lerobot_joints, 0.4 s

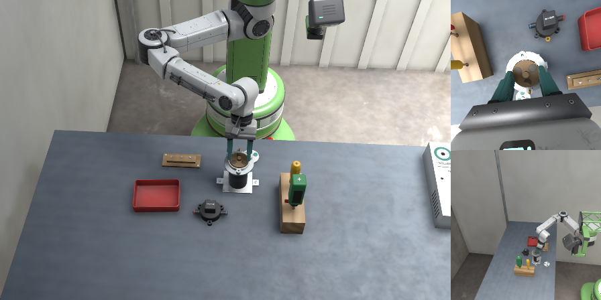R joints 64 94 -89 121 -104 79 60, 767 -31 1007, 36 -1 -93, -3 -100 0, 50. Torso joints 413. Base. Camera 1807 -57 2344, -62 -1 -78, -4 100 2
{"j1.pos": 64.1, "j2.pos": 93.5, "j3.pos": -88.6, "j4.pos": 120.6, "j5.pos": -104.3, "j6.pos": 78.6, "j7.pos": 60.2, "grip.pos": 53, "t1.pos": 413.5, "forward.pos": 0.0, "left.pos": 0.0, "turn_left.pos": 0.0}

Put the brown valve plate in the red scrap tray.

{"j1.pos": 64.0, "j2.pos": 93.6, "j3.pos": -88.6, "j4.pos": 120.6, "j5.pos": -104.3, "j6.pos": 78.6, "j7.pos": 60.2, "grip.pos": 7, "t1.pos": 413.5, "forward.pos": 0.1, "left.pos": 0.2, "turn_left.pos": 0.0}
